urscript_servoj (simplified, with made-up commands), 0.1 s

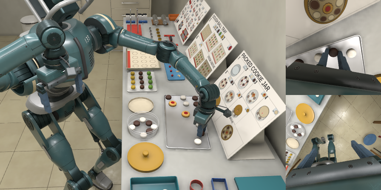R joints 127 57 -87 116 -55 110 -114, 324 -230 330, 0 0 -100, 0 -100 0, 110. L joints 81 22 -89 49 -95 83 -151, 616 208 20, 0 1 -100, 3 -100 -1, 29. Torso joints 337. Base. Camera 886 -596 821, -47 65 -60, 80 60 1
right: servoj([2.2152, 0.9958, -1.5159, 2.0316, -0.9624, 1.9224, -1.9835])
right: rq_move(0)
left: servoj([1.4150, 0.3767, -1.5490, 0.8472, -1.6633, 1.4524, -2.6345])
left: rq_move(188)
set_torso([0.337])
set_base([0.000, 0.000, 0.0000])

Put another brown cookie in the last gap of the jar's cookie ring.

left: servoj([1.4276, 0.3831, -1.5461, 0.8603, -1.6598, 1.4657, -2.6291])
left: rq_move(191)
